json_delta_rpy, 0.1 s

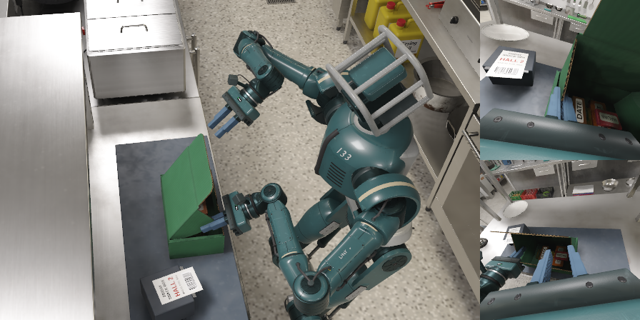R 441 -108 290, 76 25 -60, 31 -95 0, 30. L 507 107 133, 90 1 -43, 2 -100 2, 2. Base. Camera 695 1098 1525, -18 -65 -74, -98 21 5

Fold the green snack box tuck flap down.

{"right": {"position": {"x": 3.3, "y": 4.8, "z": 10.5}, "rotation": {"roll": -0.2, "pitch": 0.4, "yaw": 4.0}, "grip": 0.31}, "left": {"grip": 0.00}}
